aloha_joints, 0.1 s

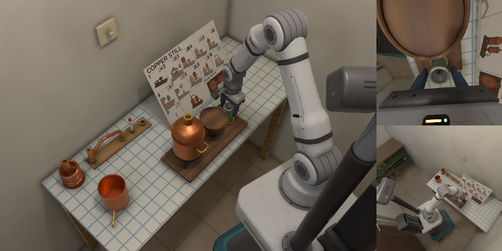R joints 3 36 119 -1 24 76, 517 -28 91, 2 -1 -100, 98 20 1, 58. Torso joints 501. Base. Camera -214 616 1258, 51 -31 -80, -52 -85 0
[0.060, 0.622, 2.084, -0.013, 0.420, 1.326, 0.53, 0.501, 0.000, 0.000, 0.000]

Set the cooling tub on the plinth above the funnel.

[0.060, 0.590, 2.087, -0.012, 0.448, 1.325, 0.53, 0.501, 0.000, 0.000, 0.000]
